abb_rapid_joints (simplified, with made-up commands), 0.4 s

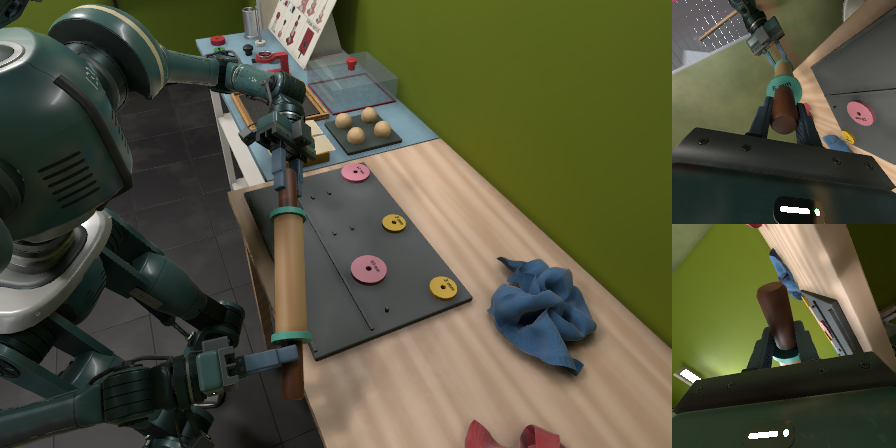R joints -23 20 -6 130 -138 20 -91, 426 -161 88, 90 43 -9, -25 32 -92, 29. L joints 25 60 -30 128 -74 47 -167, 380 94 189, 19 -91 -37, 53 41 -74, 30. Torso joints 359. Base. Camera 530 -461 655, -9 71 -70, 99 13 1
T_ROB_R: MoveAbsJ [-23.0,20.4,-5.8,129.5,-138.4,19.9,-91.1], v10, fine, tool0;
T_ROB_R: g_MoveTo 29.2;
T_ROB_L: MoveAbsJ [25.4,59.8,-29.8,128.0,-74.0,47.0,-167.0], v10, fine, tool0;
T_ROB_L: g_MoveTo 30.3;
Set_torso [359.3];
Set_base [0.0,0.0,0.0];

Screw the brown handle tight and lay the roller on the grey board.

T_ROB_R: MoveAbsJ [-23.0,20.4,-5.8,129.5,-138.1,19.5,-91.0], v10, fine, tool0;
T_ROB_R: g_MoveTo 17.5;
T_ROB_L: MoveAbsJ [25.7,60.0,-30.3,127.9,-73.7,46.7,-163.0], v10, fine, tool0;
T_ROB_L: g_MoveTo 41.3;
Set_base [0.1,0.1,0.0];
